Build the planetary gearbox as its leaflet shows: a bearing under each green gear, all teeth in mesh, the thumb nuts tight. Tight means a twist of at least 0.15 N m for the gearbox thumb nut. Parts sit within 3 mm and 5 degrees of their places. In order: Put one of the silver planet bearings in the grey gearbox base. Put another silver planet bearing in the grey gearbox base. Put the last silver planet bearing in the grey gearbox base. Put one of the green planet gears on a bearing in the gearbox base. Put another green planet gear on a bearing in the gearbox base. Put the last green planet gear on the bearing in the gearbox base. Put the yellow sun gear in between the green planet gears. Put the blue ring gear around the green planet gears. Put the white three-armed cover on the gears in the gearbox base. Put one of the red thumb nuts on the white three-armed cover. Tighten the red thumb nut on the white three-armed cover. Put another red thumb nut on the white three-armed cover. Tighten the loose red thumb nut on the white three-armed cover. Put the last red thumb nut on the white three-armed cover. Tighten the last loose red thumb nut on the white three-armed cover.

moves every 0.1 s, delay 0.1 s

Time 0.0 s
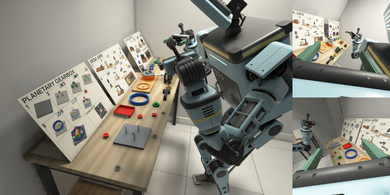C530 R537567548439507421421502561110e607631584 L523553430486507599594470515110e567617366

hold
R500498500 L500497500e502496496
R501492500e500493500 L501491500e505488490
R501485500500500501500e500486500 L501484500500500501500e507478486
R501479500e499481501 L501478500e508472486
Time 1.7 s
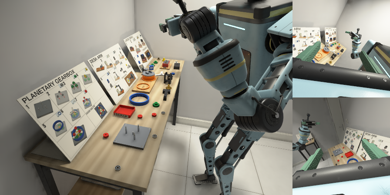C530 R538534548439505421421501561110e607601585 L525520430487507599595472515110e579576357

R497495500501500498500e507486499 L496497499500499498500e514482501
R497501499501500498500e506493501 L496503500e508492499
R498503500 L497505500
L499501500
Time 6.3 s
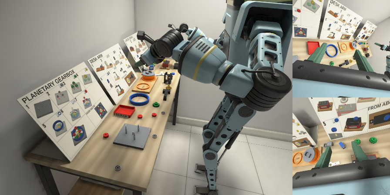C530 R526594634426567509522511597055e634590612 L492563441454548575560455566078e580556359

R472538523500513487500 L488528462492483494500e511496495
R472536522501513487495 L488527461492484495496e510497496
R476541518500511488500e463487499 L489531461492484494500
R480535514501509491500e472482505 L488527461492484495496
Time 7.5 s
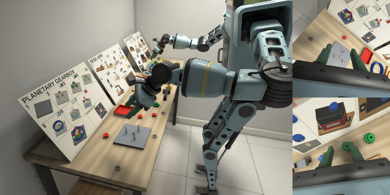C530 R508625648452584527549500587044e608584610 L478599391438578510487478597054e584551356

L491527461492483495500
L492528462492483494497
L494528465492483494500
L495528470492485495500
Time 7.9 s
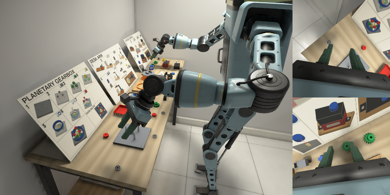C530 R508625648452584527549500587044e608584610 L475611374446583486463491592047e579559361

L496535479495490497500
L497541487
L499537494
L500525499
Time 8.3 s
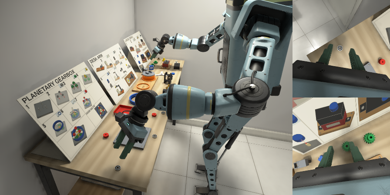C530 R508625648453584527549500587044e608584610 L473626364453584472449500586047e574568367

L500512500
L501504501
hold
hold
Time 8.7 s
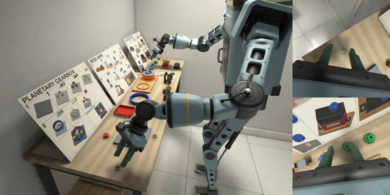C530 R508625648452584527549500587044e608584610 L473633364453584473449500586047e574571369

L496507498500500500491
L492514497499500500485
L491517498
L493516499
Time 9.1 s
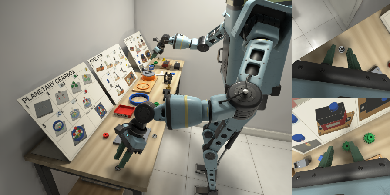C530 R509625648452584527549500587044e608584610 L471636363453584472449500586032e572573371

L496515499
L498512499500500500500
L500507500
hold
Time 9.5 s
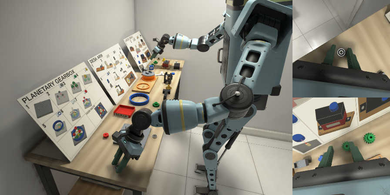C530 R508625648452584527549500587044e608584610 L469642363453584472449500586032e570576375

hold
L500500499500500500478
hold
hold
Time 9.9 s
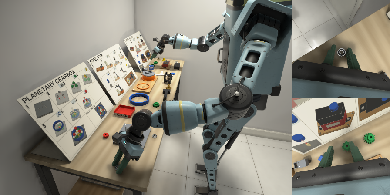C530 R508625648452584527549500587044e608584610 L469642363453584472449500586023e570576376

hold
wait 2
L500490500
L500479501
L500467507500503500500
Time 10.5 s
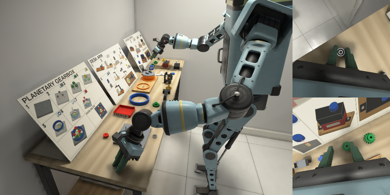C530 R508625648452584527549500587044e608584610 L469641363453584472449500586021e570576375

L500461516500507500500
L501467531501509499500
L502480546501510499500
L503490554500510500500
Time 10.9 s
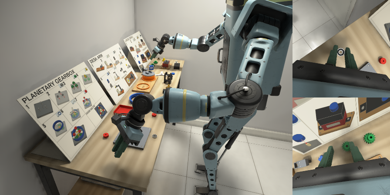C530 R508625648452584527549500587044e608584610 L469626370451584476456500590021e572570370

L503493555500510500500
L503495554501510500500
L502497551500509500500
L502501543500508499500
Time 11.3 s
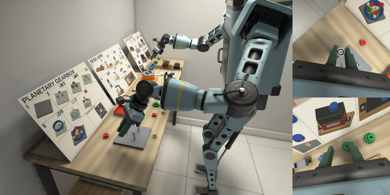C530 R508625648452584527549500587044e608584610 L470622393448584484470500595021e570572372

L502503534500506500500
L502505526501505500500
L501506519501504500500
L500504510
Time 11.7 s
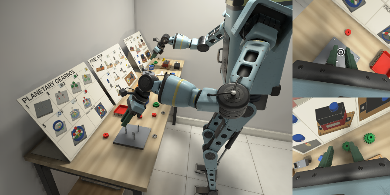C530 R508625648452584527549500587044e608584610 L471624409447584489479500598021e568576377

hold
hold
hold
L501503500
L502506500
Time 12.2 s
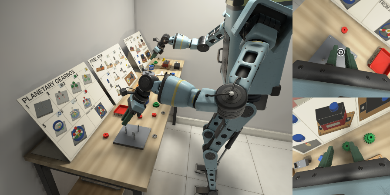C530 R508625648452584527549500587044e608584610 L471625411446584490481500598021e568577378

L502508500499500500500
L501508500
L500509500
L500510500
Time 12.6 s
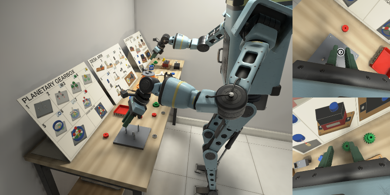C530 R508625648452584527549500587044e608584610 L472628411447584489481500598021e568578378

L500510500
L500509500
L500506500
hold
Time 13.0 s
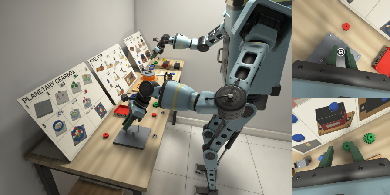C530 R508625648452584527549500587044e608584610 L471632411447584489481500598021e569580379

hold
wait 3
L500501500501500500500
L500502500
L500503500
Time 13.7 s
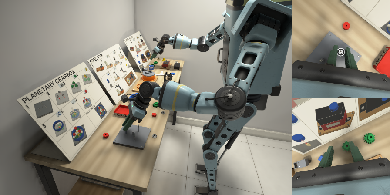C530 R508625648452584527549500587044e608584610 L472632411447584490481500598021e569580379

L500504500
L500504500
L500504500
L500505500
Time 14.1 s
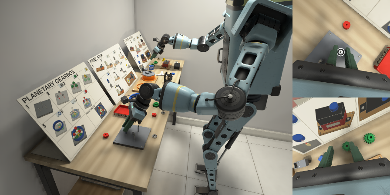C530 R508625648452584527549500587044e608584610 L472634411446584490481500598021e569581380

L500505500
L500505500
L500505500
L500505500
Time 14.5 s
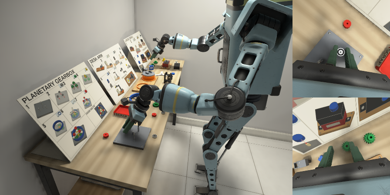C530 R508625648452584527549500587044e608584610 L471636411447584490481500598021e569581380

L500505500
L500505500
L500505500
L501504500
